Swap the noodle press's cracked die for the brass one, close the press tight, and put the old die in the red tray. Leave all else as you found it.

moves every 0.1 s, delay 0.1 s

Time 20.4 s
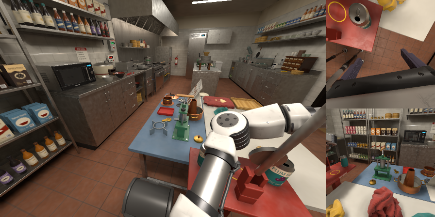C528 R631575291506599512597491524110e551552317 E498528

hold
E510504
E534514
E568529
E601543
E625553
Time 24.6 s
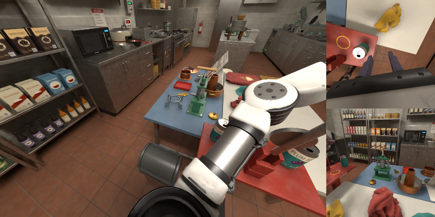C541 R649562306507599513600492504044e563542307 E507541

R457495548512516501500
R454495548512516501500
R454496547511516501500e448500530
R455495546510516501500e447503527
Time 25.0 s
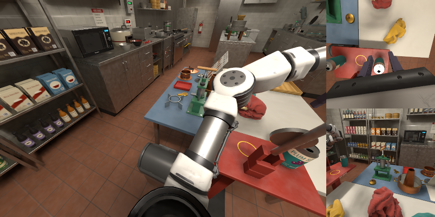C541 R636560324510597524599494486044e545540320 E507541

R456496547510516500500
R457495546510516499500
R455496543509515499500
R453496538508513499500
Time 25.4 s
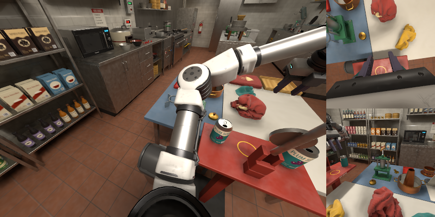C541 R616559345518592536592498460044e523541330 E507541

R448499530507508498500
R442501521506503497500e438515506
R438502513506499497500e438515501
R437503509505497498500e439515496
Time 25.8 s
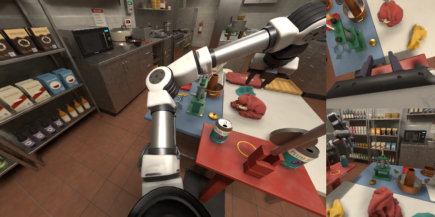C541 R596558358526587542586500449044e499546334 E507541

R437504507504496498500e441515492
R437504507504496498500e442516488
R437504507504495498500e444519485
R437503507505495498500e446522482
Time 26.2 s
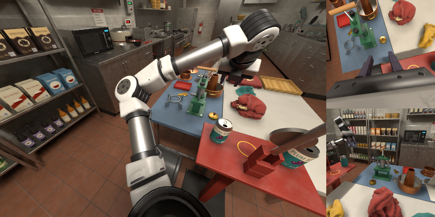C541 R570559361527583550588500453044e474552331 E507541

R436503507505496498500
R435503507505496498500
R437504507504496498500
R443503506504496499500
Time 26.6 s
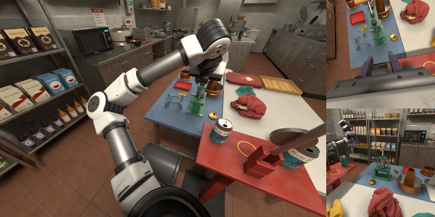C541 R548560364527578556590500457044e452562322 E507541

R458502505503497499500
R473501503502498499500
R487501502
hold
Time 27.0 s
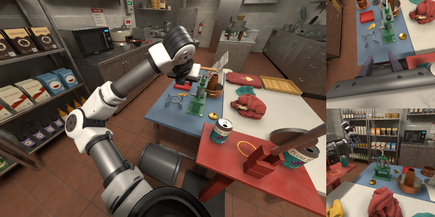C541 R527561366526574562592500462044e440569313 E507541

hold
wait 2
R500500500
R500496500e502497502
R500488500e501489502
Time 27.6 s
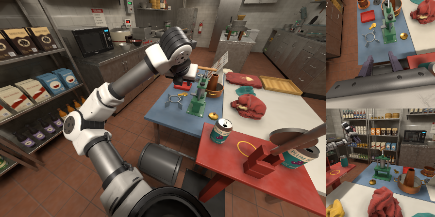C541 R525561366526574562592500462044e439570313 E507541

R500479500e501480501
R500473500e500474500
R500470500e501471500
R500472500e501472500
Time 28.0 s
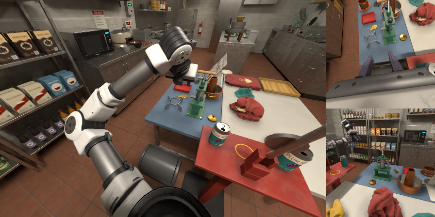C541 R525560367526574562592500462044e439570313 E507541

R500475500e500476500
R500479500e500479500
R500485500e499483500
hold
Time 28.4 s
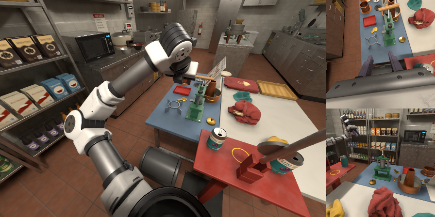C541 R525559367526574562592500462044e440569313 E507541

hold
hold
hold
hold
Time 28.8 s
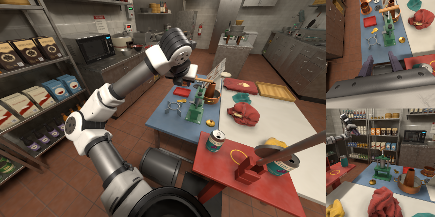C541 R525561366526574562592500462044e439571313 E507541

R500499500
B500501500
B501503499
B502506498
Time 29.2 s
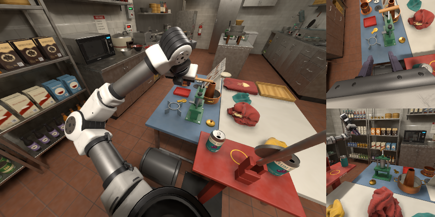C541 R525561366526574562592500462044e439570313 E507541

B503509496
B503512495
B504515494
B505518494
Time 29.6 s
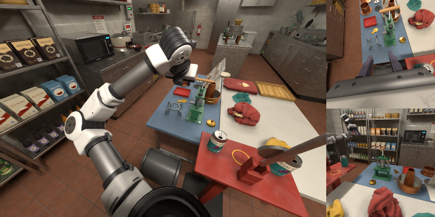C541 R525561366526574562592500462044e440570313 E507541

B507522493
B507524491
B508527490
B509529489
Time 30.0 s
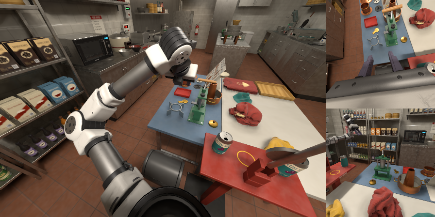C541 R525561366526574562592500462044e440570312 E507541

B510532489
B510534488
B510536487
B511538486
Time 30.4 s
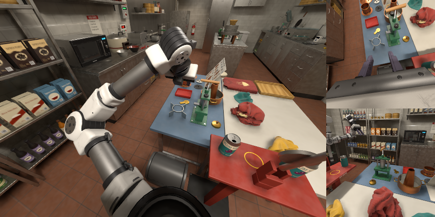C541 R525561366526574562592500462044e440570312 E507541

B512540485
B513542484
B513544484
B514545484
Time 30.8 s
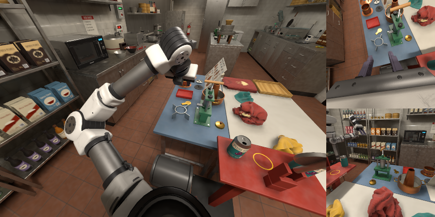C541 R525561366526574562592500462044e439570313 E507541

B514546483
B515547482
B514548482
B515549483
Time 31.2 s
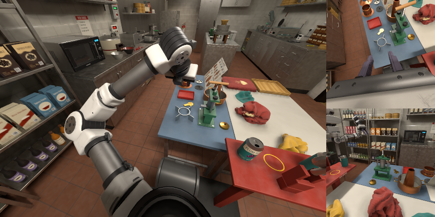C541 R525561366526574562592500462044e439570313 E507541

B515549483
B515549482
B515549481
B515549482
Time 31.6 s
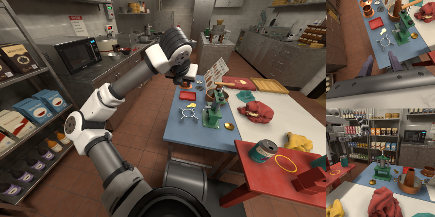C541 R525561366526574562592500462044e441570312 E507541

B515549482
B514548483
B514547483
B514546483
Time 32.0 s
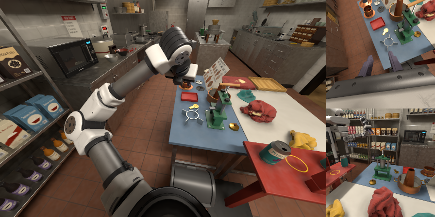C541 R525561366526574562592500462044e441570312 E507541

B514545483
B513544484
B513542485
B512541485
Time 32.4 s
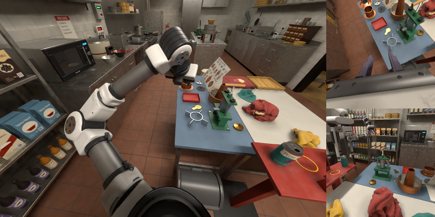C541 R525561366526574562592500462044e441570312 E507541

B512539485
B511537486
B510534488
B509532489
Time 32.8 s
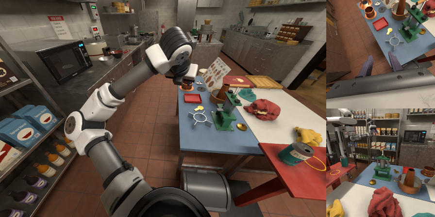C541 R525561366526574562592500462044e439570313 E507541

B509530489
B508527490
B507524491
B506521492
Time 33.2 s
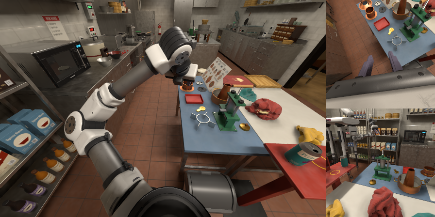C541 R525561366526574562592500462044e439570313 E507541

B506519493
B505516494
B504513495
B503510496
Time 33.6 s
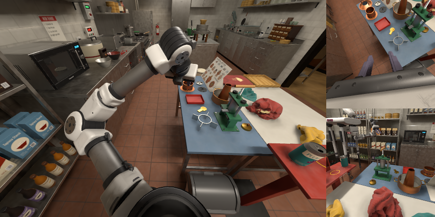C541 R525561366526574562592500462044e440570312 E507541

B502507498
hold
B500502499
B501503497
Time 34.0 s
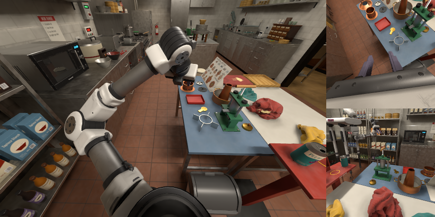C541 R525561366526574562592500462044e439570313 E507541

B503506493
B506509489
B507513485
B509516482
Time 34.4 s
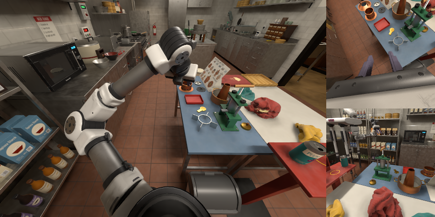C541 R525561367526574562592500462044e439570312 E507541

B510519479
B512522475
B514525472
B516527469
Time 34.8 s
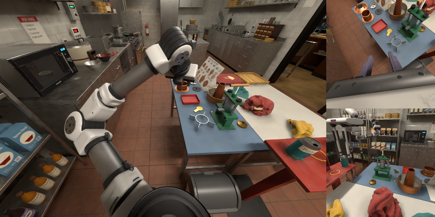C541 R525561366526574562592500462044e439570312 E507541

B517529466
B518532463
B519535460
B521537458
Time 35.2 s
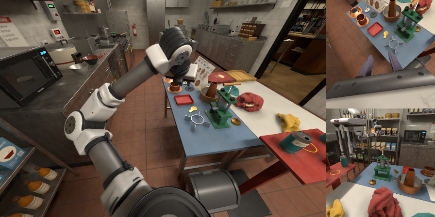C541 R525561367526574562592500462044e439570311 E507541

B523539455
B524540453
B525542451
B525543450
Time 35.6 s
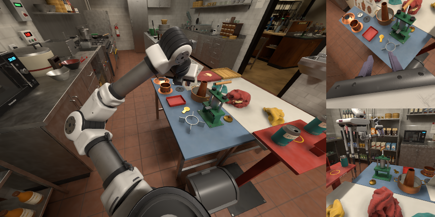C541 R525561366526574562592500462044e439570311 E507541

B526545449
B527545447
B528546446
B528547445
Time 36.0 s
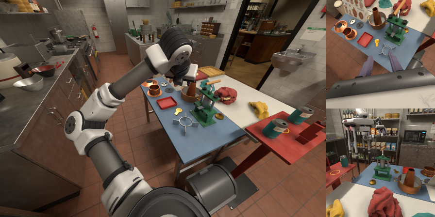C541 R525561367526574562592500462044e439570310 E507541

B528548445
B528548444
B528548444
B528548444
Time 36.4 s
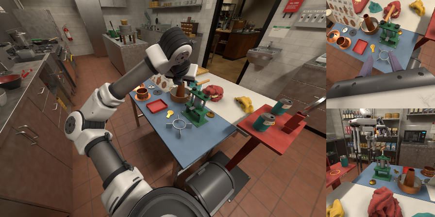C541 R525561367526574562592500462044e439570310 E507541

B528547445
B528547446
B528546447
B527545448
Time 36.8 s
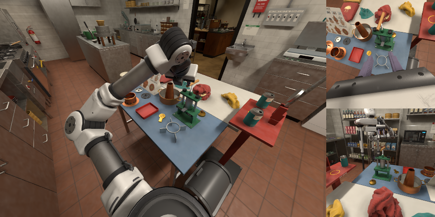C541 R525561367526574562592500462044e439570310 E507541

B526544449
B524542451
B523541453
B523539455
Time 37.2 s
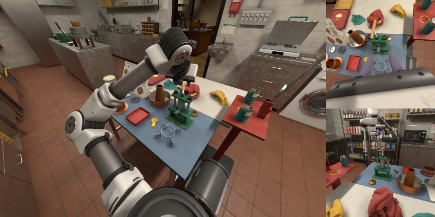C541 R525561366526574562592500462044e439570311 E507541

B522537457
B520535459
B518533462
B517531465
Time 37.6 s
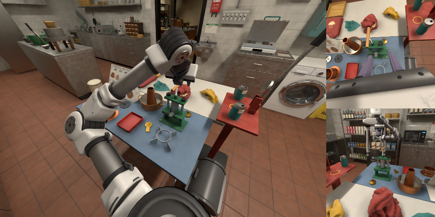C541 R525561366526575562592500462044e439570313 E507541

B516528468
B515525471
B513522474
B511519478
